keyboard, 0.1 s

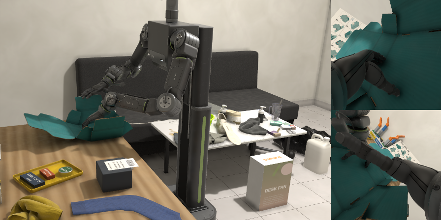R -347 601 1941, -24 95 -21, -57 -32 -76, 81, tips 103 1 27, 22 120 81, 3 128 86, -15 121 82, -32 104 71. L -331 702 1795, -2 100 -1, 100 2 -9, 81, tips 13 10 103, 18 -89 104, 3 -90 105, -11 -90 102, -24 -88 86. Base. Camera 1499, 1 31 95, 100 -3 0

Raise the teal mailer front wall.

R> d11 f5 w1 k1 e3 j2 L> d1 s1
